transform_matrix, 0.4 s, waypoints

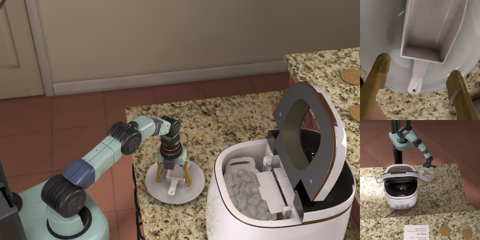R 448 77 962, 0 -12 -99, 66 -74 9, 85. Camera -180 -821 2282, 42 59 -69, 82 -57 1
matrix: 0.748 0.663 0.005 0.448 0.659 -0.743 -0.119 0.077 -0.075 0.092 -0.993 0.962; gripper: 0.085

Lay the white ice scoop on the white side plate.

matrix: 0.748 0.663 0.004 0.437 0.659 -0.743 -0.119 0.077 -0.076 0.092 -0.993 1.029; gripper: 0.100
